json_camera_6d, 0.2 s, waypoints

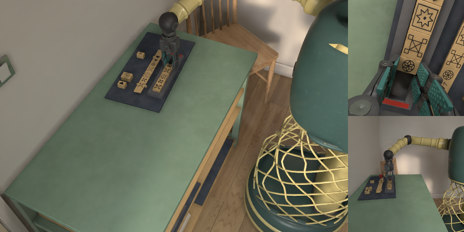R -17 -255 1802, 3 64 77, -94 -25 24, 34. Camera 1272, -3 -64 -77
{"arm": {"position": [-0.017, -0.255, 1.802], "rotation": [-0.350, 0.726, -0.593, -0.936, -0.252, 0.245], "gripper": 0.034}}

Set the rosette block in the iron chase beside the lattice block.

{"arm": {"position": [-0.017, -0.255, 1.802], "rotation": [-0.349, 0.726, -0.593, -0.937, -0.251, 0.244], "gripper": 0.047}}
